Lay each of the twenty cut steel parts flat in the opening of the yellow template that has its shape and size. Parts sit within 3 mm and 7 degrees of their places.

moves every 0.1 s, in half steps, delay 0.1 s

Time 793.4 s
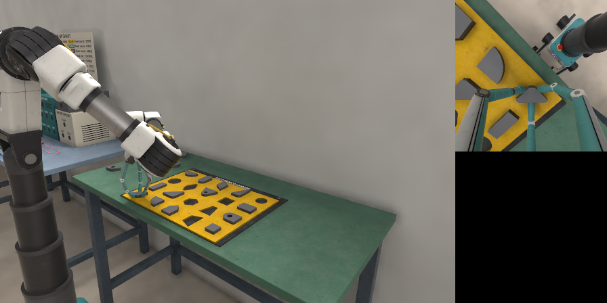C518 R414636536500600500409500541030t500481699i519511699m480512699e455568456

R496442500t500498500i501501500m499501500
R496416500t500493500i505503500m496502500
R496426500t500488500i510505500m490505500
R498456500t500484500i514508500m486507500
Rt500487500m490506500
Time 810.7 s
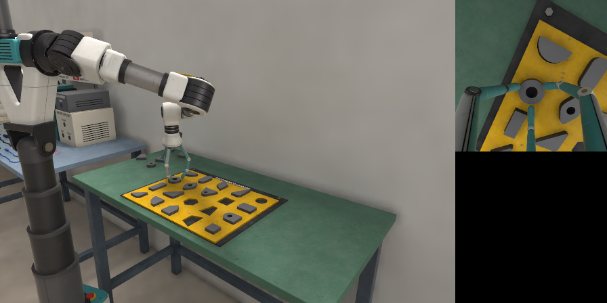C518 R443633575500600500573500431055t500467698i530518699m470517699e476533497

R480472522500498500500t500488501i510505500m491506500
R463480546500494500500t500488501i510505500m490505500
R445484572500490500500t500492501m493504500
R428490594500488500500
R415494612500488500500t500498500
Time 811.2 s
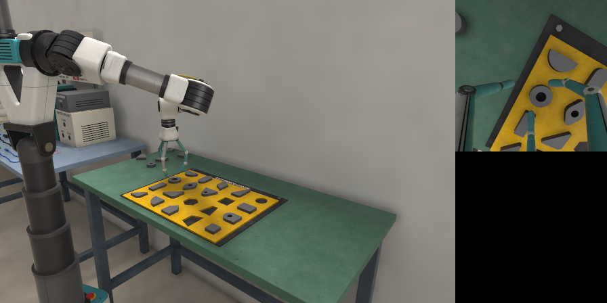C518 R435629585500600500576500435081t500453699i541524699m459524699e474537508

R406496619500486500500t500499500
R404496623500486500500
R404500623502486498500
R406504621502486498500
R413510612502486498500
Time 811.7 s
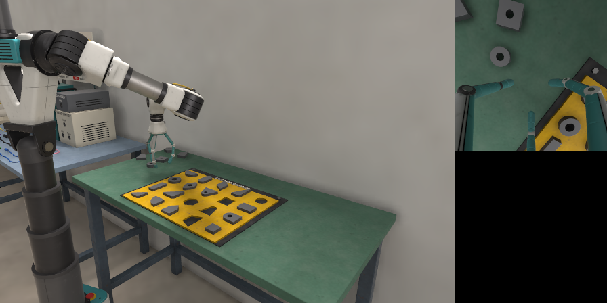C518 R414629613500600499582500443082t500452699i541524699m459524699e461547535

R422514599502488500500
R440516575502490500500
R459516551
R477510527502496500500
hold
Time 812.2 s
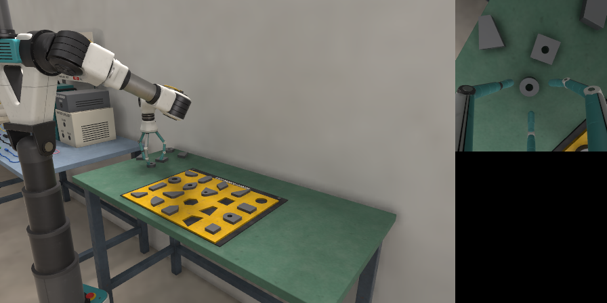C518 R405633625500600500585500448082t500452699i541524699m459524699e450550549

hold
R498498500
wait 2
R498518498t500506500i495497500m505497500
R498534498t500511500i490494500m510494500
R498534498t500512500i490494500m510494500
